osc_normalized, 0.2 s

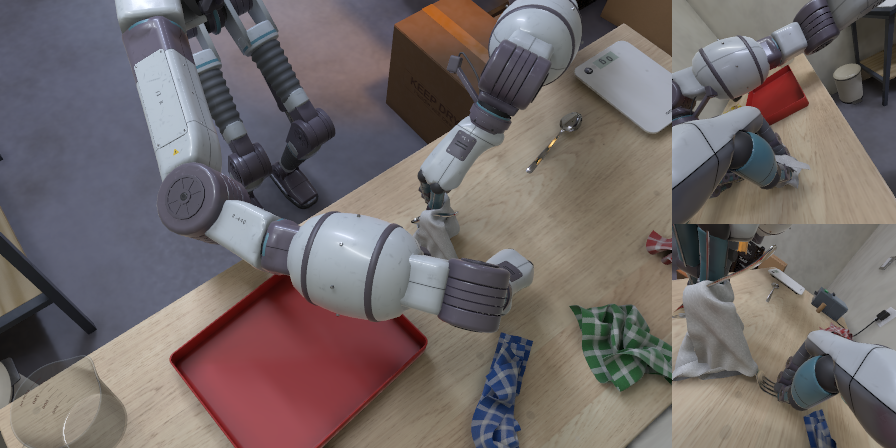R 903 -34 870, 0 1 -100, -4 100 1, 0, tips 19 50 153, 31 57 153, 7 58 151. L 719 -2 924, 0 0 -100, -26 97 -1, 0, tips 19 -46 154, 30 -63 155, 5 -59 154. Base. Camera 1069 -467 1790, -41 29 -87, 58 82 0

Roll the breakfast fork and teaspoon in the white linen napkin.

[0.000, 0.000, 0.000, 0.000, 0.000, 0.000, 1.00, 0.000, 0.000, 0.000, 0.000, 0.000, 0.000, 0.000, 0.000, 0.000, 0.005, 0.016, -0.044, 0.000, 0.000, 0.000, 1.00, 0.000, 0.000, 0.000, 0.000, 0.000, 0.000, 0.000, 0.000, 0.000, 0.000, 0.000, 0.000]
